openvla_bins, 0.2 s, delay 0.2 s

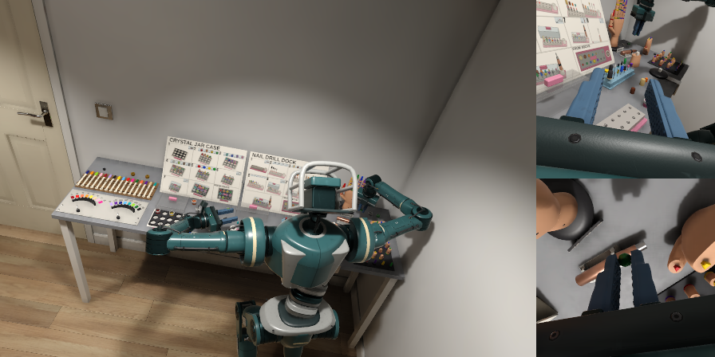R 494 162 1930, -9 70 71, 83 45 -33, 13. L -158 163 1648, 90 -15 41, 41 62 -67, 44. Base. Camera 1369, 16 -76 -63

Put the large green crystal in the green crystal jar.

128 128 128 128 128 128 0 128 128 128 128 128 128 101 128 126 128
